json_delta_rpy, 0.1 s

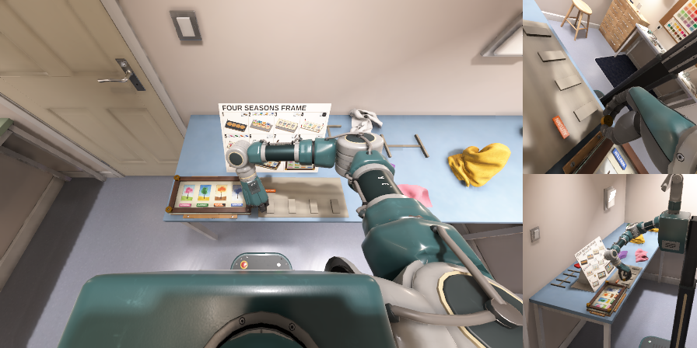R 341 6 852, 1 0 -100, -90 -44 -1, 17, tips 15 30 124, 24 61 125, 6 63 125, -10 43 56, -22 42 51. Base. Head 0 62. Camera 118 -1 1494, 47 0 -88, 0 -100 0

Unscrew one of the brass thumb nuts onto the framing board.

{"arm": {"position": {"x": 7.7, "y": -15.6, "z": -0.1}, "rotation": {"roll": 0.3, "pitch": 0.0, "yaw": -8.4}, "grip": 0.02}}
